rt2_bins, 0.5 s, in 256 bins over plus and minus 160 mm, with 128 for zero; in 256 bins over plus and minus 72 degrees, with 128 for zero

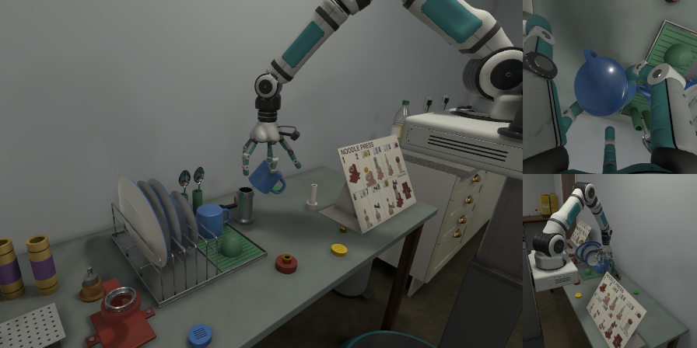R 524 314 213, -3 -2 -100, 60 80 -3, 156, tips 0 -106 139, 44 -13 148, 45 61 147, -44 61 147, -46 -14 148. Base. Camera -154 950 552, 69 -63 -37, -66 -75 6

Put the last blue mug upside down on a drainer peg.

0 83 210 110 129 126 178 3 128 128 128 128 128 128 128 128 128 128 128 128 128 128 128 128 128 128
